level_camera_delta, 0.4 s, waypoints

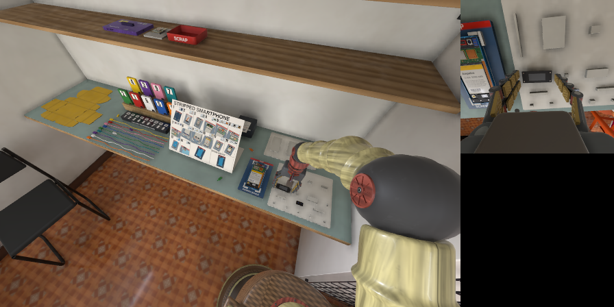R 272 777 390, -1 100 1, 91 1 -42, 82. Camera 1613, 0 79 61, 100 0 0

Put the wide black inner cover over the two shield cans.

R500505500500500500500
